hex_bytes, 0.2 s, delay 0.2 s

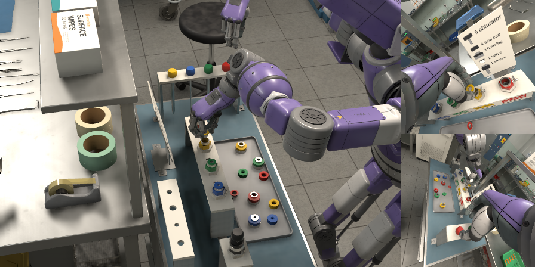R 112 995 1492, 0 100 0, -39 0 -92, 40, tips 15 19 124, 23 75 126, 7 75 125, -10 40 66. L 22 1094 1202, 0 100 0, 92 0 39, 16, tips 15 -32 125, 24 -64 125, 6 -63 126, -10 -41 61. Base. Camera 1268, 0 68 74, 100 -1 0

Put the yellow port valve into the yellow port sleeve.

80080080080080080094E800800800800800800800800800800800800800800800800800800FCA800800800800800800800800800800800800800800800
